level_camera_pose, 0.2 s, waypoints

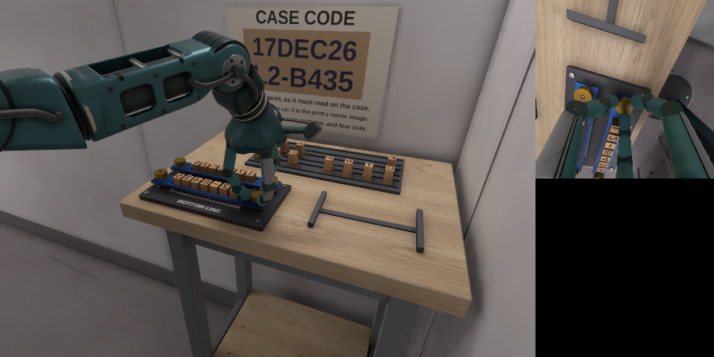R -21 304 481, 1 100 0, -59 1 -81, 22, tips 0 -20 153, 16 9 152, -16 10 152. Base. Camera 354, -1 50 87, 100 1 0
R495576370501600500441501419022t500500500i500500500m500500500 B500500500

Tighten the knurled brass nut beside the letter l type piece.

R495576370500600499441499420025t500499500i502501500m498501500
